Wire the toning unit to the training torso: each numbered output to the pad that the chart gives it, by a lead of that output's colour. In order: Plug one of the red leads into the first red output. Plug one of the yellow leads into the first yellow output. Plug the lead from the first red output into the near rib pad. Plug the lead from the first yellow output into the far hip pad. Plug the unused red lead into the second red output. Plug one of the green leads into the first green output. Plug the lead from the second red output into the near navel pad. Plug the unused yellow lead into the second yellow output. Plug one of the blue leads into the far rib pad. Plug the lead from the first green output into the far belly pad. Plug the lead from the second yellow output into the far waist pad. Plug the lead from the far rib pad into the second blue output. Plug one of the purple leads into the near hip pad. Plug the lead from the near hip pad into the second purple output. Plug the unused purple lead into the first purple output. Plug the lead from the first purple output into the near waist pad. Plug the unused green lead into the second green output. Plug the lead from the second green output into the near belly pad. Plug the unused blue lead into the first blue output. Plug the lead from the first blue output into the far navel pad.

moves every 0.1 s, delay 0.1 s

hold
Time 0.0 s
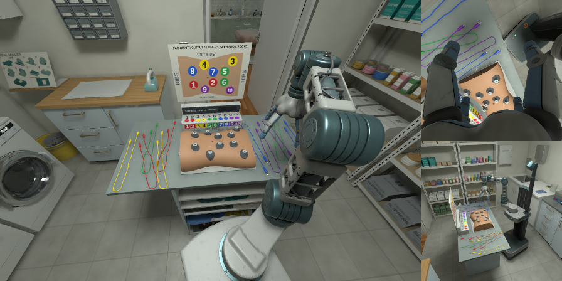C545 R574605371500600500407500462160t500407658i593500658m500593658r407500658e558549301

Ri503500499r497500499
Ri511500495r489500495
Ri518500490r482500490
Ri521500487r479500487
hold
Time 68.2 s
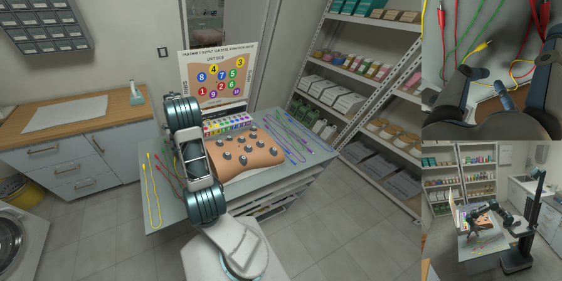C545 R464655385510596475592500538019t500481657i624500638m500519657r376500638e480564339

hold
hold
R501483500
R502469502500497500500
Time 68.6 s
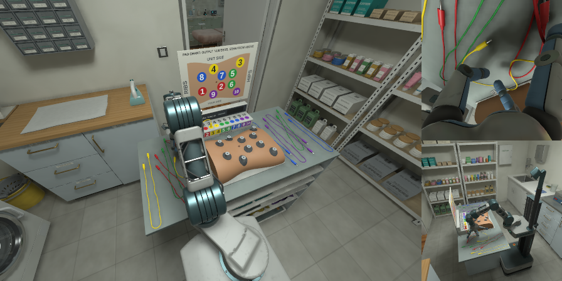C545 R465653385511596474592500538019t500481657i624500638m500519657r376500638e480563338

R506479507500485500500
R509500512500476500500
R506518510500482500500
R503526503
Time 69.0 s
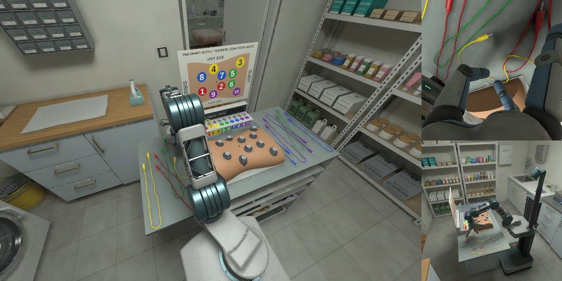C545 R467651388516596478581500559019t500481657i624500638m500519657r376500638e481562340

R500519499500498499500
hold
R500500501500500500500
hold
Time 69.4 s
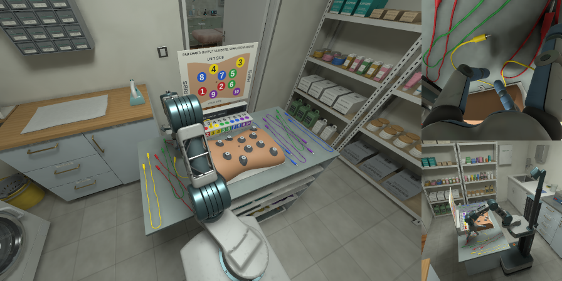C545 R467656389517596478580500561019t500481657i624500638m500519657r376500638e480564342

hold
R498483503501497501500
R495467508502492502500
R488466518504480505500
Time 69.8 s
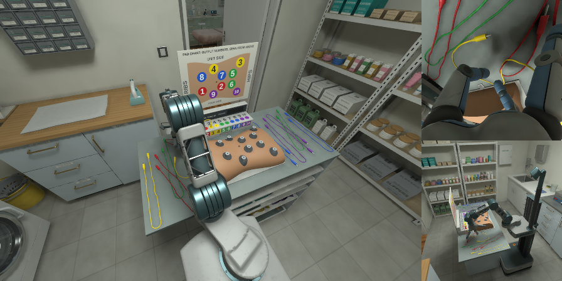C545 R467649390516597480576500565019t500481657i624500638m500519657r376500638e481562340

R480475529506468508500
R477481534507462509500
R477485535506462510500
R478495534504464511500
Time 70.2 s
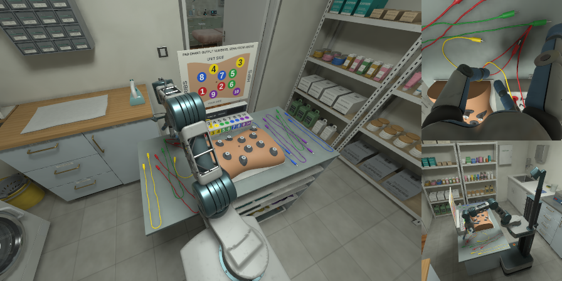C545 R457640404510599496534500594019t500481657i624500638m500519657r376500638e482563343

R481507531503468511500
R489521519501480507500
R496529506
R499521500
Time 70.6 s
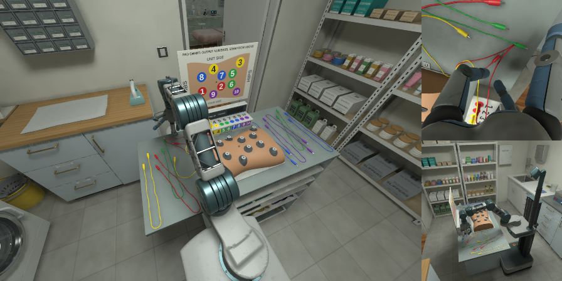C545 R452647413501600499504501600019t500481657i624500638m500519657r376500638e483568350

R500508499
R501500500501500501500
R501500500
hold
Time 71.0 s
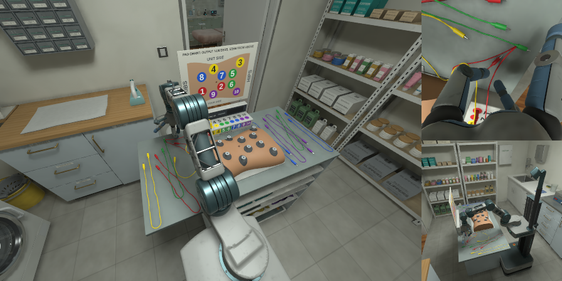C545 R452649413500600500504500600019t500481657i624500638m500519657r376500638e484568350

R499503500
R494515500
R489529500
R488534501
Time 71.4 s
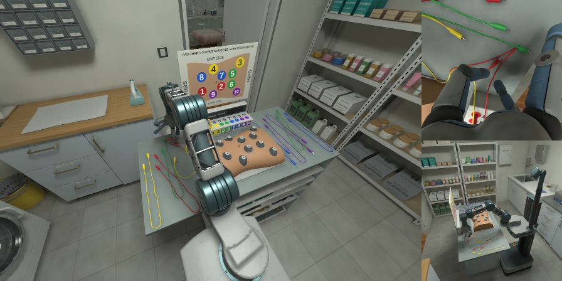C545 R449655413500600500504500600019t500481657i624500638m500519657r376500638e482570351

R491531501
R495525500
R498520500
R500512500500500500500
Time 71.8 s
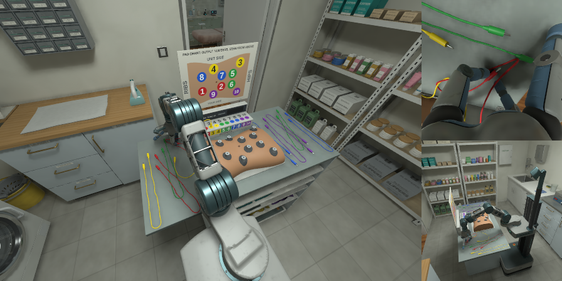C545 R447667413500600500504500600019t500481657i624500638m500519657r376500638e479575354

hold
hold
hold
Rt500504500m500496500
hold
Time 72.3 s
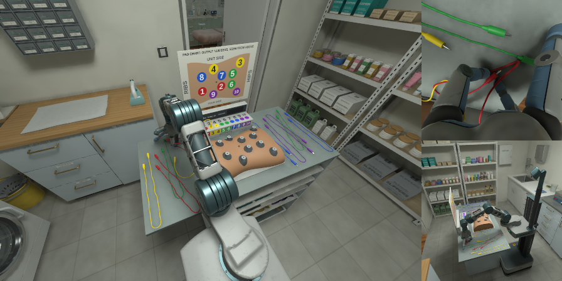C545 R447667413500600500504500600018t500482657i624500638m500519657r376500638e479575355

Rt500499500m500495500
Rt500498500m500495500
Rm500495500
Rm500495500
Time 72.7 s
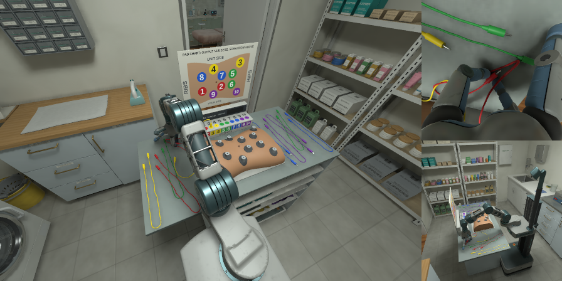C545 R447667413500600500504500600012t500482657i624500638m500513657r376500638e479575354

Rm500495500
Rm500495500
Rm500495500
Rt500503499i499500501m500496498r501500501
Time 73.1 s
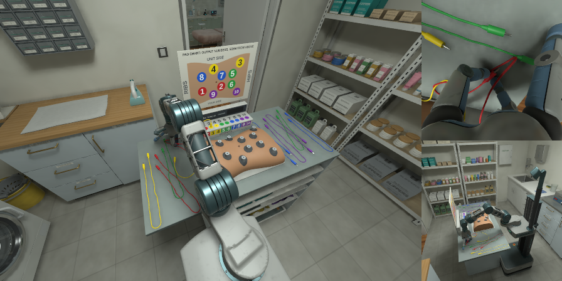C545 R447667413500600500504500600008t500481657i624500638m500508658r376500638e479575354

Rt500504499i496500503m500496497r503500503
Ri495500504m500496497r505500504
Ri494500505r505500504
Ri494500505r504500503
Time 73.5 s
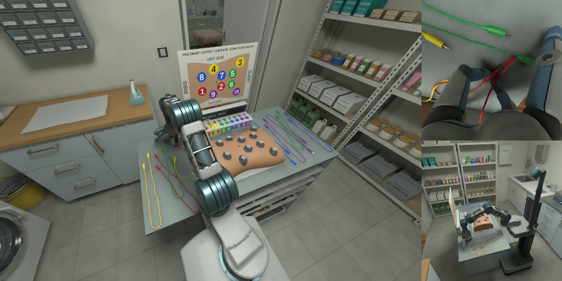C545 R447667413500600500504500600006t500482657i619500642m500508657r381500642e479575355

Ri494500505r506500505
Ri494500504r506500505
R500499500
R500493500r501500500
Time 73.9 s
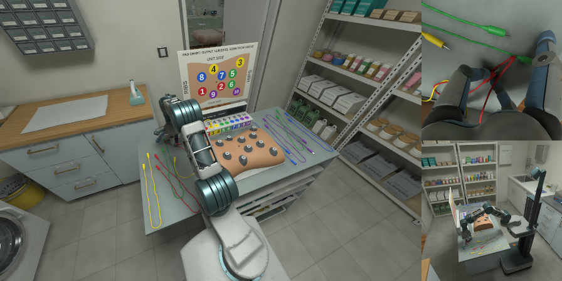C545 R447667413500600500504500600006t500482657i612500647m500508657r387500647e479575354

R500483500r498500498
R500471500r499500499
R501459500r502500501
R500450499
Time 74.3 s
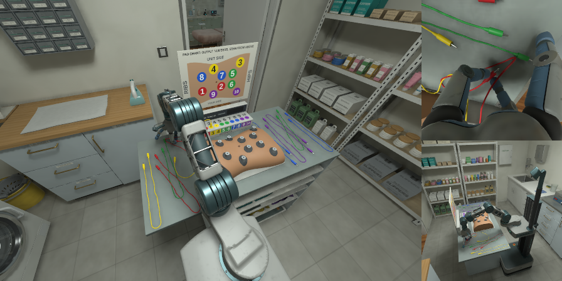C545 R447655413500600500504500600006t500482657i611500648m500508657r386500647e480571352

R497452493500499499500
R491462485499497499500
R482485472499494498500
R477506463500492498500t500502501i513500490m500500502r487500490
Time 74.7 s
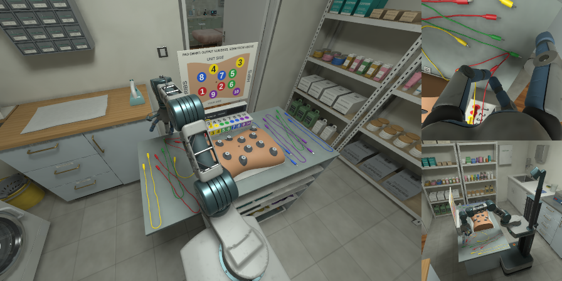C545 R443640406501600500499500600000t500485656i612500648m500504655r389500648e479566345

R484511473t500503501m500502502
R495505490500498499500t500503501i510500492
Rt500505500m500501501
Rt500505500
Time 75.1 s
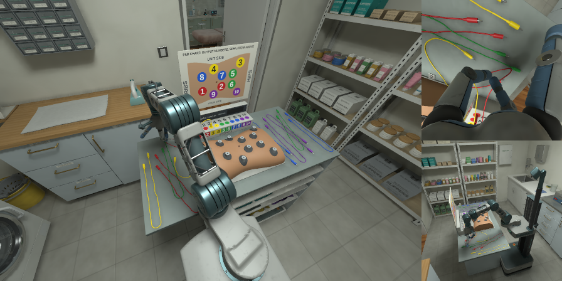C545 R439643399503600500494500600000t500488658i624500638m500506657r376500638e477564341

R499499500t500506499
Rt500503498i499500500m500496498r501500500
Rt500504498i495500504m500494497r503500503
Ri494500506r506500505
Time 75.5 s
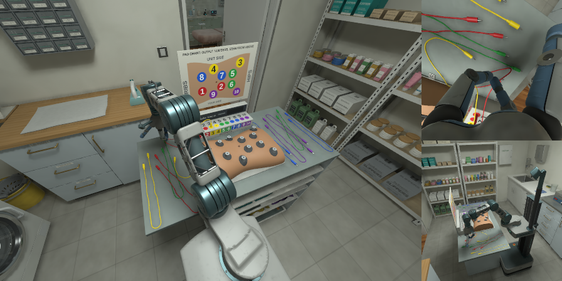C545 R439643400503600500494500600000t500491658i622500639m500506658r377500639e477564341

R502505501500506500500t500502499i496500504m500497498r504500503
R506514503500515501500t500496499i501500499m500504499r499500500
R509521504500522502500t500491500i504500496m500511500r496500496
R510524504500525502500t500491500i505500496m500512500
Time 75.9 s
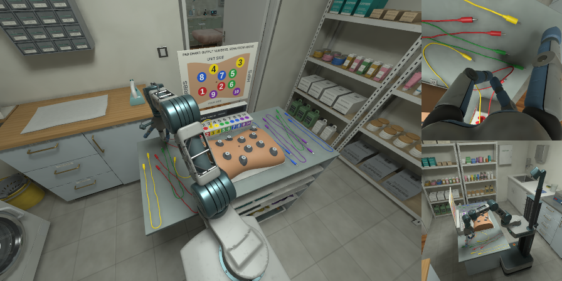C545 R441648401501600500514500599004t500487657i621500641m500510657r378500640e478564342

R508525503501520501500r498500498
R504525503501511501500r499500499
R503524504500505501500
R503522506
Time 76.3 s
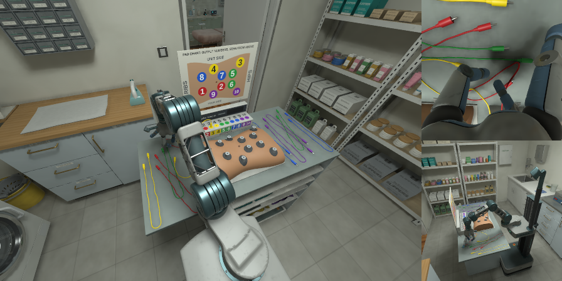C545 R443659402500600500534500594018t500481657i624500638m500519657r376500638e478567345

R504515510
R505506514
R507501517
R507500518
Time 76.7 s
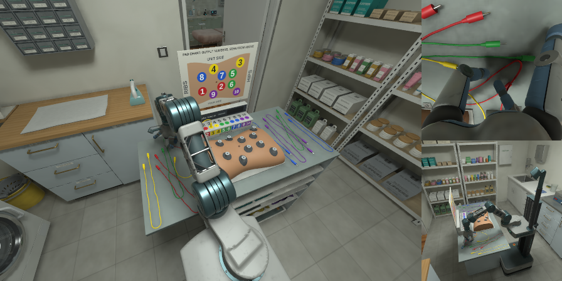C545 R445663408500600500534500594019t500481657i624500638m500519657r376500638e478570350

R506500518
R506500518
R506500517
R506500517
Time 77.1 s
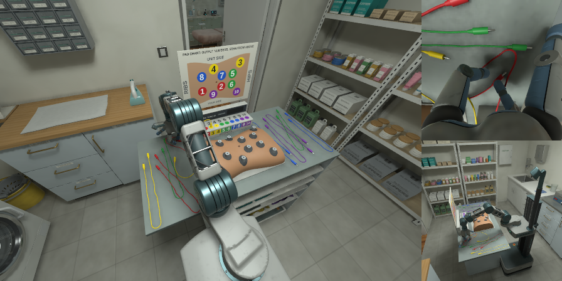C545 R448663415500600500534501594019t500481657i624500638m500519657r376500638e479575355

R505500512
hold
hold
hold
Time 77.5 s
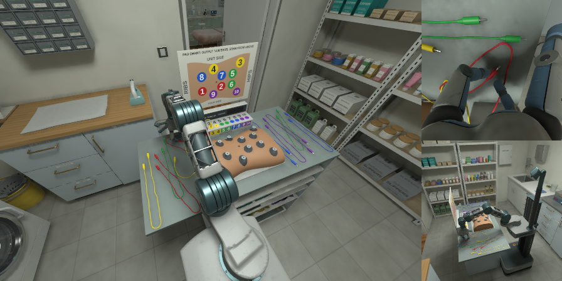C545 R449663418500600500534500594019t500481657i624500638m500519657r376500638e480577357

hold
R499509501500496500500
R499516502501492499500
R499513502
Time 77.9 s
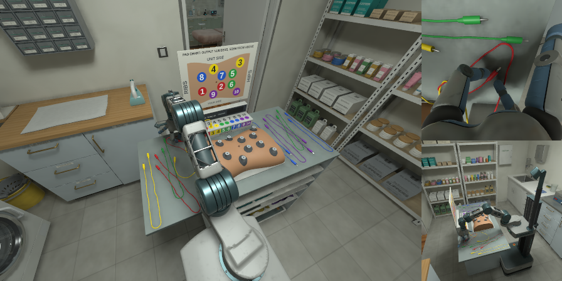C545 R449667419500600500528500596019t500481657i624500638m500519657r376500638e479578357

R500504500500498500500
R500502500
hold
Rt500504500m500496500
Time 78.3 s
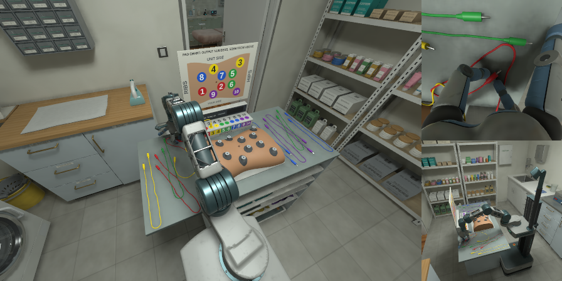C545 R449667419500600500526500596018t500482657i624500638m500519657r376500638e479579358

R499502500
R499502501t500504500m500496500
Rt500504500m500496500
Rt500504500m500496500
Rt500504500m500496500
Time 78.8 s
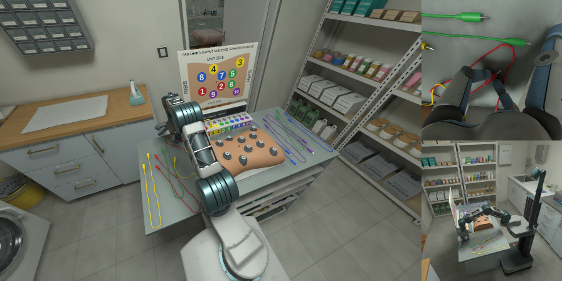C545 R449667419500600500526500596008t500487657i624500638m500514657r376500638e479579358

Rt500502499m500497498
Rt500504498i497500502m500494497r503500502
Ri496500504r504500504
Ri494500505r506500505
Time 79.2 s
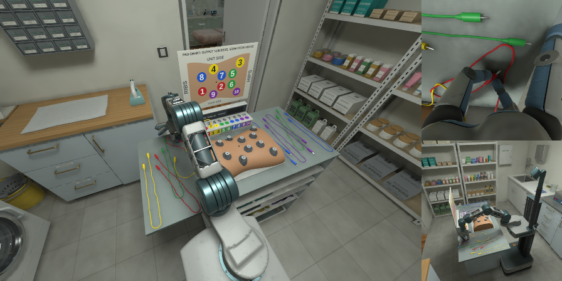C545 R449667419500600500526500596006t500488657i622500640m500513657r378500640e479579358

R500498500i493500505r507500505
R500493500
R500483500i495500504r506500504
R500473500
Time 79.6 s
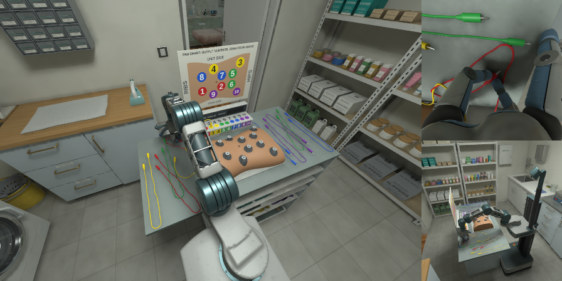C545 R449665419500600500526500596006t500488657i615500645m500513657r385500645e480578357

R500461500
R500453499
R498450496
R495456491
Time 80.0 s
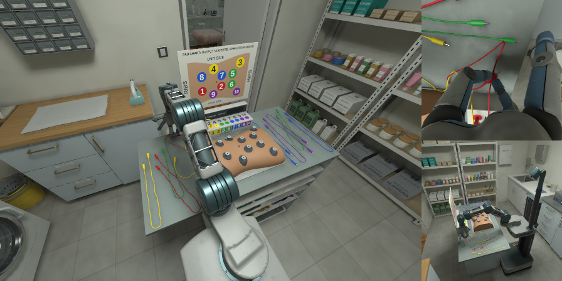C545 R448648419500600501526500596006t500488657i613500647m500513657r388500647e481573354

R486479477499500499500
R479503463499500498500
R474515456500497497500
R475516456500493497500
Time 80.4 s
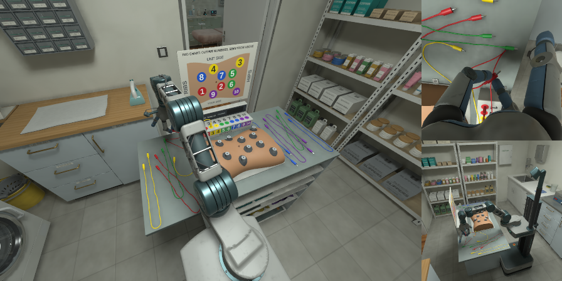C545 R442642407502600500526500597006t500488657i613500648m500513657r388500647e477567344

R476516457499488498500
R476517457499485498500
R475517456500484498500
R475516456500483498500
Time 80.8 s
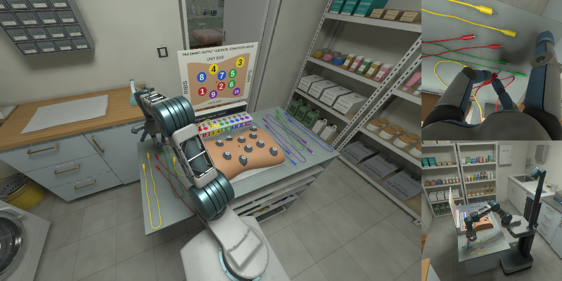C545 R431649389505600500508499600006t500488657i613500648m500513657r388500647e471562334

R475515456500483498500
R475516456500483498500
R475516457500483498500
R476517458500483498500
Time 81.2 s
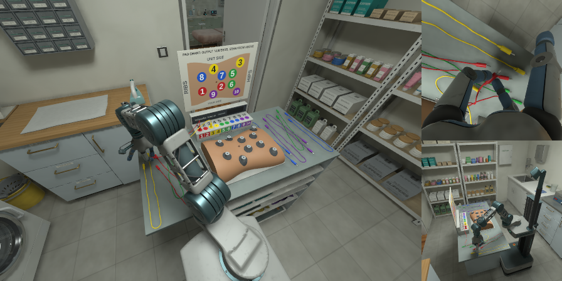C545 R421656370508600502482499598006t500488657i613500648m500513657r388500647e465561325

R478518461500485498500
R481519467500488499500
R484518480
R487515491500498500500
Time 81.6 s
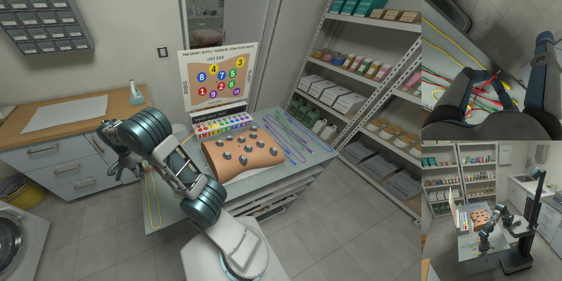C545 R412664354510599504463500593006t500488657i613500648m500513657r388500647e458563319

R491509496
R493504497
R495502498
R496502499
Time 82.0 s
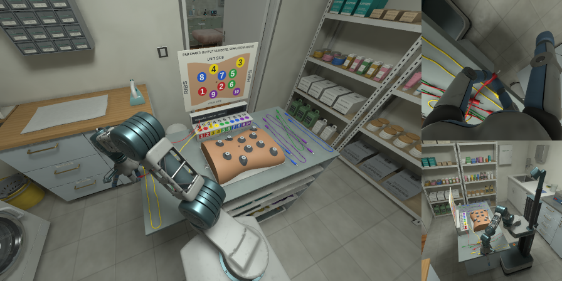C545 R408667353510599505462499593006t500488657i613500648m500513657r388500647e455565319

R497503499
R499503500
R501503500
R501504500
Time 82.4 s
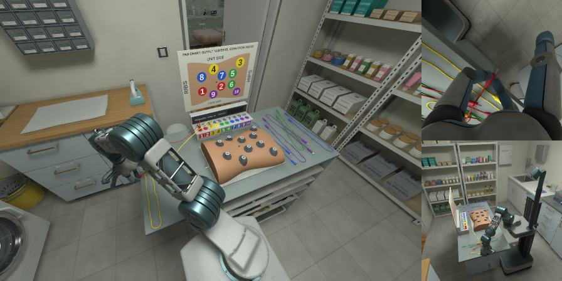C545 R407668352510599505462499593005t500489657i613500648m500513657r388500647e454566319

R501506500
R501506500
R502506501
R503505501
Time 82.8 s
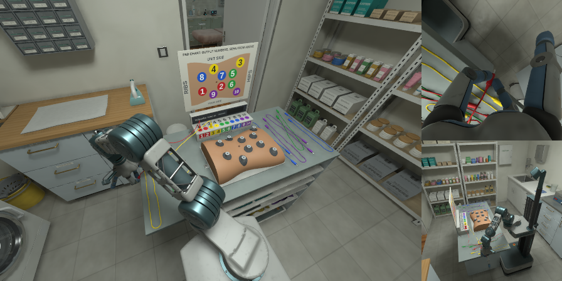C545 R406670352509599505462499593005t500489657i613500648m500513657r388500647e453567319

R506503503
R509501504
R509500504
hold
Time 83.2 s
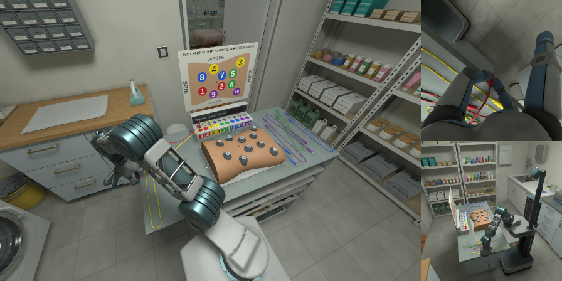C545 R408671352509599505462499592007t500488657i613500648m500514658r388500647e454566320

hold
R506499503
hold
hold
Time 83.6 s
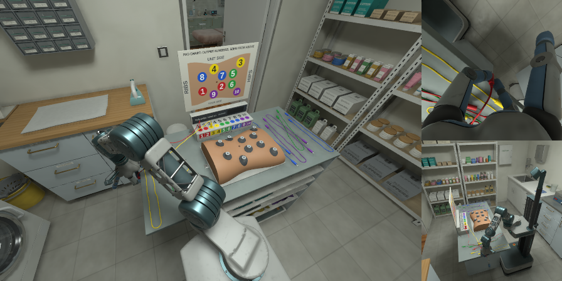C545 R408671352509599505461499592007t500488657i613500648m500515658r388500647e454566320

hold
Rt500508496i501500499m500486493
R505500502t500514492i499500500m500477486r502500502
R499497500t500519488i497500502m500469479r505500503
